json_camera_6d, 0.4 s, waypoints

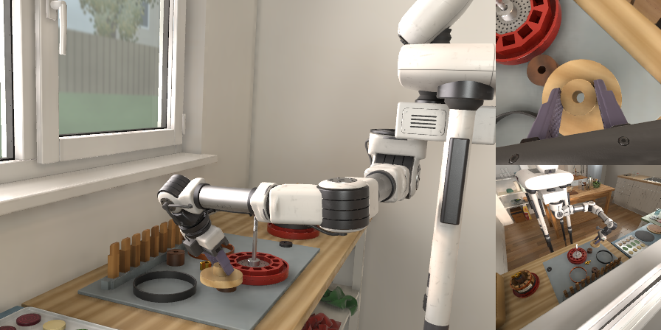R -60 237 1133, 41 79 46, 62 13 -77, 38. Base. Camera 494, 5 -99 -14
{"arm": {"position": [-0.060, 0.237, 1.133], "rotation": [0.671, -0.602, 0.433, 0.619, 0.133, -0.774], "gripper": 0.038}, "base": [0.000, 0.000, 0.000]}

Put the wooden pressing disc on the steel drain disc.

{"arm": {"position": [-0.007, 0.117, 1.238], "rotation": [0.670, -0.605, 0.430, 0.618, 0.134, -0.774], "gripper": 0.000}, "base": [0.000, 0.000, 0.000]}
